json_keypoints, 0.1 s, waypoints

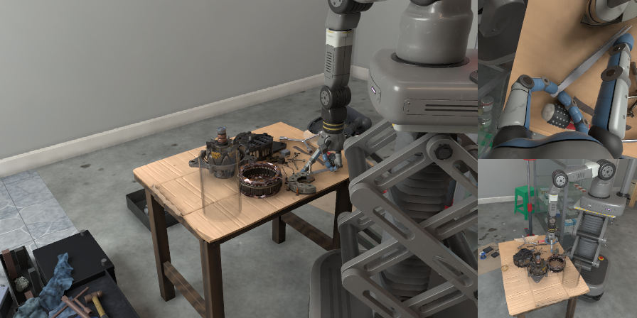R 183 -256 5, -1 1 -100, 46 -89 -1, 5, tips 0 -9 111, 92 0 112, 0 10 111, -92 0 113. Camera 255 933 640, 15 -88 -45, -99 -15 -3
{"arm": {"points": [183.4, -257.4, 125.5, 176.8, -245.0, 5.6, 188.4, -267.4, 5.3], "thumb": [0.0, -8.6, 111.4], "index": [92.0, 0.0, 112.3], "middle": [0.0, 10.1, 111.2], "ring": [-91.6, 0.0, 112.6]}}

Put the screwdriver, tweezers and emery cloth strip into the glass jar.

{"arm": {"points": [183.4, -257.8, 147.3, 177.9, -247.7, 27.4, 187.1, -265.5, 27.2], "thumb": [0.0, -3.7, 108.2], "index": [87.6, 0.0, 115.7], "middle": [0.0, 3.1, 107.1], "ring": [-87.3, 0.0, 116.0]}}
